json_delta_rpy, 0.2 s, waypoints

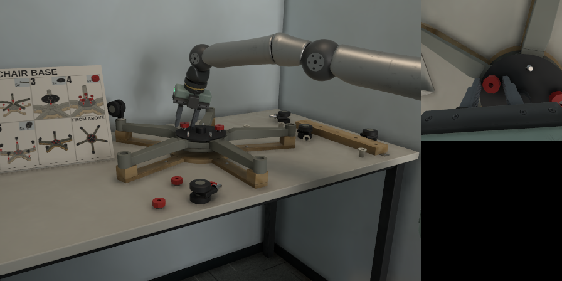R 848 -10 88, 31 0 -95, -69 -69 -22, 39. Camera 74 974 427, 54 -79 -30, -82 -57 1

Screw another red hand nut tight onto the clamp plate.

{"arm": {"rotation": {"roll": -4.6, "pitch": 0.7, "yaw": 14.0}}}
